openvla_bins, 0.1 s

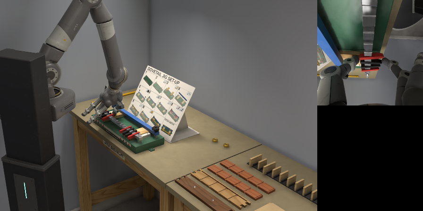R -268 44 2299, -25 70 67, -81 22 -54, 64, tips 0 -43 175, 30 125 157, 0 44 178, -30 123 159. Base. Camera 1053, 0 -91 -40

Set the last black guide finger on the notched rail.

128 128 128 128 128 128 144 128 127 128 128 128 128 128 128 128 128 128 128 128 128 128
